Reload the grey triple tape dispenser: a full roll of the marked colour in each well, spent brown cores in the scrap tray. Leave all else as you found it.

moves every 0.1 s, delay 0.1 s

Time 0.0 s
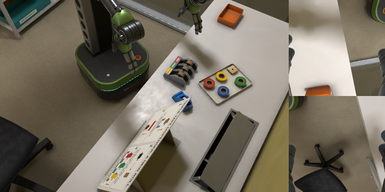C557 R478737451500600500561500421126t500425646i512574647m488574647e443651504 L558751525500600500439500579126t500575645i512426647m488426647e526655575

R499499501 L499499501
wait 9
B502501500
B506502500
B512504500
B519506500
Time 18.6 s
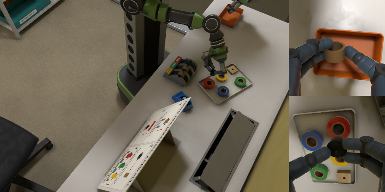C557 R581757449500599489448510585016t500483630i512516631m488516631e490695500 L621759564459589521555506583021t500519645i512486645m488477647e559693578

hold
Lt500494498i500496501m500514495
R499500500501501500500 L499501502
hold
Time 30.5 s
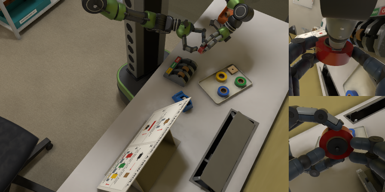C557 R568743477565525428424524440032t500476629i512528631m488523630e449685491 L571745475424524440502594535041t500528644i512465647m488476645e573695576

Rt500502498i500491497m500499499
Rt500503500i500498499m500497500
Rt500504500i500493499m500496500
Rt500504501i500488501
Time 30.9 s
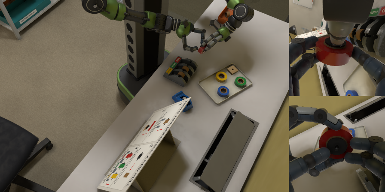C557 R567744477565525428424524440022t500483629i512526630m488517630e449685491 L571745475424524440502594535041t500528644i512465647m488476645e573695576

Ri500488500
Rt500501500i500495500m500499500
Rt500507497i500499498m500495498
Rt500501500i500496500m500499500
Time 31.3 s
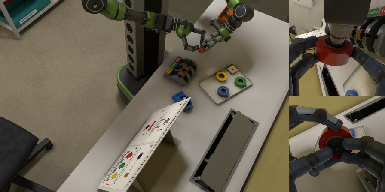C557 R567744477565525428424524440011t500486629i512516631m488513630e449685491 L571745475424524440502594535041t500528644i512465647m488476645e573695576

Rt500503498i500496499m500498499
Rt500497502i500496501m500502501
hold
R501500500
Rt500499500
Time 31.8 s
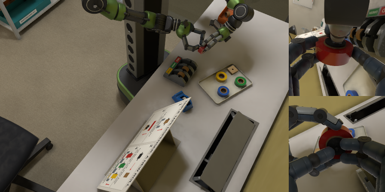C557 R567744477565525428424524440007t500488629i512513631m488512630e449685491 L571745475424524440502594535041t500528644i512465647m488476645e573695576

hold
hold
Rt500499500 Lt500487496m500500501
R501500499
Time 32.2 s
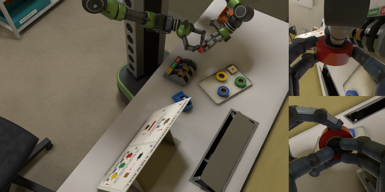C557 R568744477565525428424524440008t500487629i512512631m488512630e449685491 L571745475424524440502594535041t500528644i512465647m488476646e573695576

R503501497
R505502495
R507502493 Lt500487497m500501499
R507502493t500500501i500501500
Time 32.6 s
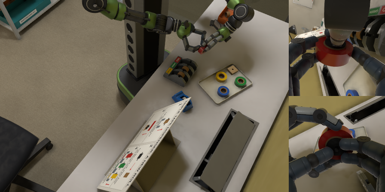C557 R568744476565525428424524440009t500487629i512512630m488512630e449685492 L572745474424524440502594535041t500528644i512465647m488476646e573695576

R505502495 Lt500488497
Rt500499502 Lt500487497
R503501498500500500500t500498503i500502502
Ri500502503 Lt500486496i500520495m500504499
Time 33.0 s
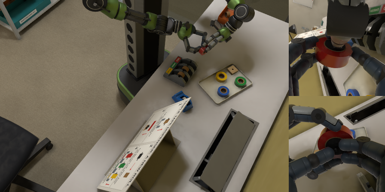C557 R569744475565525428424524440007t500488628i512511629m488512630e449686495 L572745474424524439502594535042t500528644i512465646m488475646e574695575

Ri500503503
Rt500497503
R501499501t500487503i500513503m500509500 Lt500487497i500515497m500502500
R498498505t500478503i500522503m500515500 Lt500488498m500501500
R495496508t500476503i500524503m500513500 L495501504499504498500t500489498i500514497
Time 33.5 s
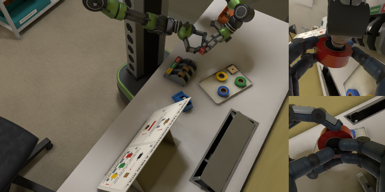C557 R569744475565525428424524440009t500487628i512512629m488514631e449686495 L572745474424524439502594535041t500528644i512465646m488475646e574695575

R492496511t500482501i500518501 L492504501498510494500t500490498i500516497m500501500
R492496513501499498500t500494499i500512500 L489505499497519488500t500491498
R495498517501498496500t500504499i500501500 L487505497497527484500
R501500521503496491500t500508499i500493500 L486505495497533480500m500500501
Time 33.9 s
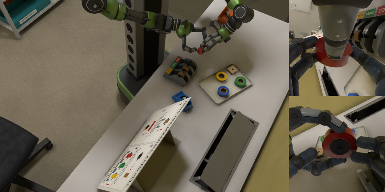C557 R567743478565525428424524440050t500464631i512535631m488526631e449685490 L570746475421527446510594533042t500528645i512464646m488475646e575695574

R507502526504495487500i500491499 L486504494497536478500
R512504530505493483500i500493499 L486504493497538477500t500491498
R515505533505492480500 L487504492498540477500t500492498i500513497m500500499
R516505534506492479500 L487505492498540477500i500512498
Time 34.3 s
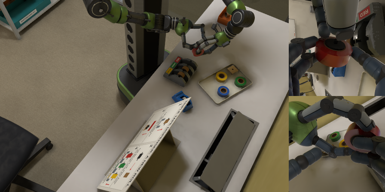C557 R569744486572518433432537437039t500471630i512528631m488527631e456687484 L565748473414547479544588519042t500528645i512464646m488474647e580695561

R516505533506492479500 L486507492498541477500t500493499m500499500
R515503530505493481500 L486508493497540478500t500492498i500515497
R512501526504494485500 L486509494497538479500i500516497
R508500519503495489500 L488510496497534482500t500489498i500517497m500502500
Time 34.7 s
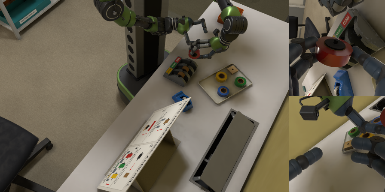C557 R574745495580506440447554435039t500471630i512527630m488527631e468692487 L561751471427567514566574493042t500528645i512464646m488474646e579693549

R504499512 L491510497498529485500
L494509498498521490500
L496506499499512494500t500490498i500514498m500501500
L498502500t500491498i500513498m500499500
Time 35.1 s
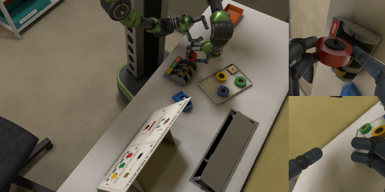C557 R575745499582501443454560434039t500471630i512527630m488527631e471692488 L559754471443576531571564472042t500528645i512465646m488475646e578692545

Lt500492498i500512498
Lt500493498i500511498m500499500
hold
R500500501 Li500513498
Lt500491498i500516497m500501500
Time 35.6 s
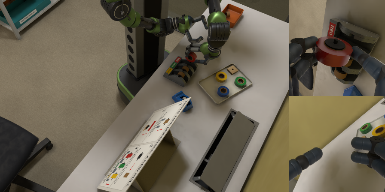C557 R576745499582501443454560434039t500471630i512527630m488527631e471692488 L558755471447578533571562468043t500528645i512464646m488474647e577692544

Lt500490498i500517497m500502500
R500500502 Lm500503500
Li500516497
Li500513498m500501500
Lt500491498i500512498m500500499
R500500501 Lt500492498i500511498m500499500
Lt500493499
Lt500492498i500514497
